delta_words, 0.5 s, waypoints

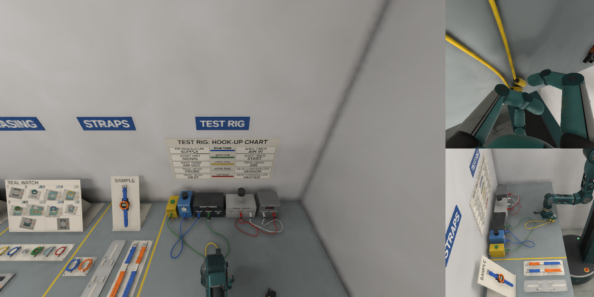R -9 846 188, 28 92 -26, 67 -38 -63, 34, tips 0 30 107, 20 12 136, -20 12 137. Base. Head 0 33. Camera 1668, 0 55 84, 100 0 0

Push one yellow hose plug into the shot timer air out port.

R down 18 tipaway 2 cw 1 tipleft 2 close 1t500500500i500500500m500500500 B500500500
